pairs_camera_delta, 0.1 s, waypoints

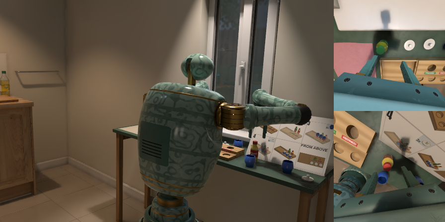R 489 135 1576, -4 99 16, 100 3 3, 65. L 232 48 1979, -4 98 17, 55 16 -82, 65. Base. Camera 1314, 3 -98 -17

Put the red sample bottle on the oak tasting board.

R: position x=-3 y=+7 z=+6 rotation rx=+0.2 ry=-0.8 rz=+0.0 | L: position x=+0 y=+3 z=+28 rotation rx=+0.4 ry=+1.5 rz=+0.3 grip=+1 | base forward=+0 left=+0 turn_left=+0.0
